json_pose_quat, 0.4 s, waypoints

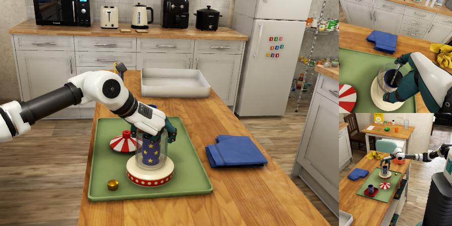R 521 -488 133, 28 32 -91, 75 -66 0, 86, tips 16 -2 124, 23 99 125, 6 99 125, -10 43 56, -22 42 51. Base. Camera 83 -1068 535, 59 69 -41, 77 -63 6
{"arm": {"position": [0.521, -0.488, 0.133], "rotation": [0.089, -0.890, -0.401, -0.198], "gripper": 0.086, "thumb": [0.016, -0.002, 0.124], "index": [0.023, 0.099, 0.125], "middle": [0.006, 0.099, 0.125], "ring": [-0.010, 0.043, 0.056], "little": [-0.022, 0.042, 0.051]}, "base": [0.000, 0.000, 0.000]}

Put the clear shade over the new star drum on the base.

{"arm": {"position": [0.522, -0.488, 0.134], "rotation": [0.088, -0.890, -0.401, -0.199], "gripper": 0.089, "thumb": [0.017, -0.005, 0.124], "index": [0.023, 0.102, 0.125], "middle": [0.006, 0.101, 0.125], "ring": [-0.010, 0.043, 0.055], "little": [-0.021, 0.041, 0.052]}}
